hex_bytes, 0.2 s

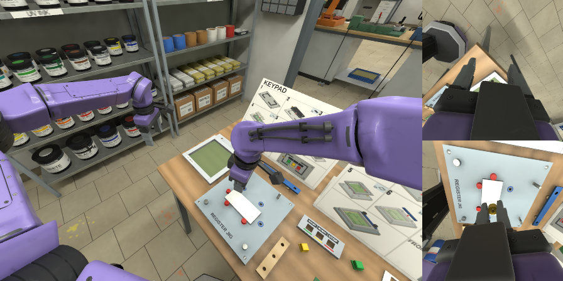R 94 473 276, 1 100 1, 52 -1 85, 19. L -227 456 486, 0 100 1, 20 -1 98, 68. Base. Head 16 45. Camera 1472, 0 70 71, 100 0 0

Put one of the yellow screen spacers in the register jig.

7FF807801800800800FFF7F180E7FF8008008004759047F46C7800800
